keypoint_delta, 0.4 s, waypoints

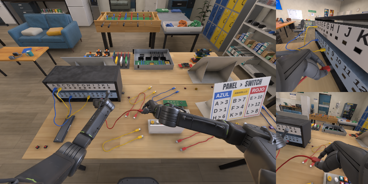R 32 509 319, -52 85 9, 18 1 98, 3, tips 16 27 104, 17 48 106, 5 38 53, -8 36 47, -18 35 42. L -276 647 494, 0 73 69, 100 0 0, 3, tips 13 -29 104, 14 -51 105, 6 -38 53, -9 -35 47, -18 -35 43. Base. Head 0 48. Camera 741, 0 75 67, 100 0 0

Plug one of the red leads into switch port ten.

R500500499501499505499499496t502518494i500483493m500500500r500500500l501499501 L501506518492493509501493508t501489497i501511496m500500500r500500500l500500500 B500500500
